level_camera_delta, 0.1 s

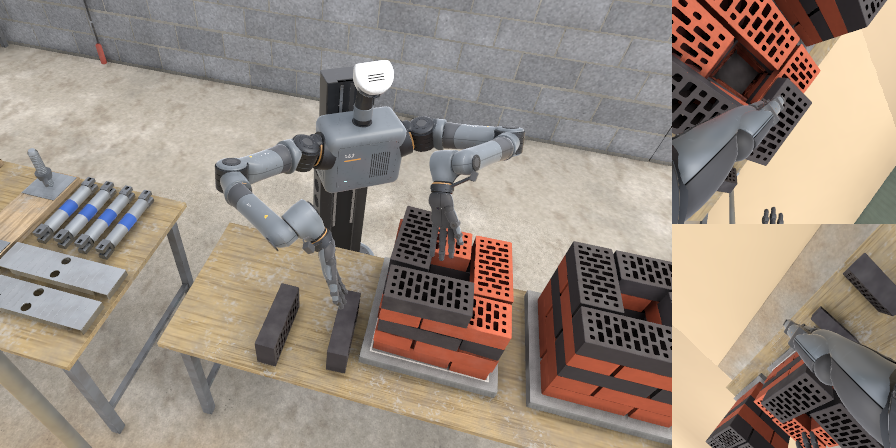R 107 940 712, 94 22 -25, -26 96 -10, 29, tips 58 103 74, 33 143 97, 6 153 101, -22 144 97. L 326 940 856, -34 14 -93, -32 -95 -3, 28, tips 58 -103 74, 33 -143 96, 6 -153 102, -22 -143 99. Base. Camera 1455, 3 72 69, 100 -5 0

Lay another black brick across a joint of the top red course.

R495499494497482501499t500500500i500500500m500499499r500501500 L461501522504489497499t500500500i500501501m500501500r500498497 B500500500
